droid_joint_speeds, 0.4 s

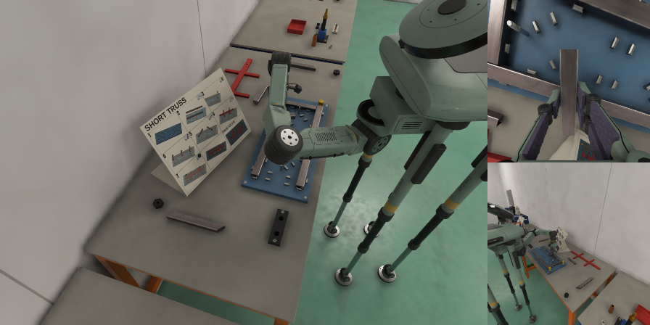R joints -26 102 72 123 66 98 81, 512 -232 78, -5 0 -100, 3 100 0, 25. Torso joints 573. Base. Camera 693 757 919, -2 -65 -76, -100 4 0

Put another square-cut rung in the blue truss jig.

[-0.53, -0.04, -0.21, 0.49, -0.19, 0.03, 0.64, 0.88, 0.004, 0.000, 0.000, 0.000]
